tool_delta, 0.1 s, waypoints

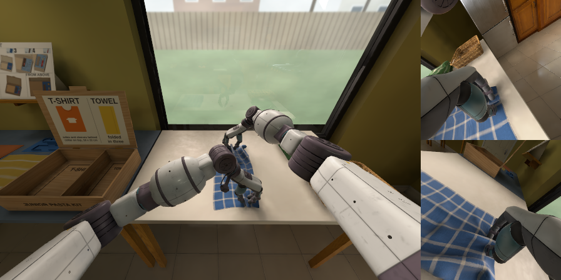R 142 563 724, 1 100 1, -100 1 5, 14, tips 22 41 152, 30 74 153, 6 77 153. L 157 563 354, 0 100 0, -100 0 -3, 13, tips 22 -42 152, 29 -74 153, 6 -77 153. Base. Head 0 35. Camera 582, 0 57 82, 100 0 0

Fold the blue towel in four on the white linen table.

R499499503500500501505t500497501i500502501m500500500 L498500504499500500505t500502501i500496501m500500500 B500500500 E497500
